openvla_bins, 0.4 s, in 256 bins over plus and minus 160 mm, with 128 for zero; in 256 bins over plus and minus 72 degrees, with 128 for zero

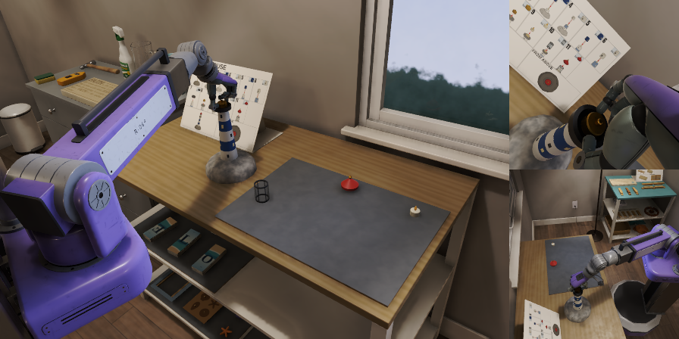R -103 -204 1289, 9 85 53, 57 -48 67, 16, tips 17 22 104, 17 73 105, 7 33 80, -8 29 71, -17 30 62. Camera 1565, -9 -84 -54

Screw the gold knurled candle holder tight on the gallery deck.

128 127 130 122 67 88 47 128 128 128 128 128 128 127 128 130 128 129 132 128 129 131
